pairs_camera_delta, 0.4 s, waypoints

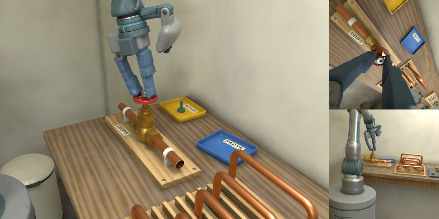R -38 -43 744, 21 91 36, 88 -1 -47, 22. Camera 458, 0 -89 -46

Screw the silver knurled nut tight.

position x=+2 y=-2 z=+0 rotation rx=+0.7 ry=-5.0 rz=-3.0 grip=+4
